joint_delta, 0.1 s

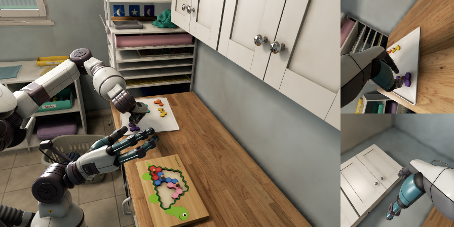R joints 75 26 4 141 13 -65 95, 665 -254 411, 78 60 19, 49 -77 42, 119, tips 21 -14 152, 30 130 154, 6 130 155. L joints 152 47 -110 116 70 -114 92, 683 298 79, -23 37 -90, -76 -65 -7, 10, tips 21 -37 153, 23 -80 155, 8 -54 93. Torso joints 291. Camera 653 -773 803, 17 83 -53, 98 -17 5

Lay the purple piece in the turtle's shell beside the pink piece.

R499500500500500500500500t500500500i500500500 L512513466484522487547499t500500500i500500500m500500499
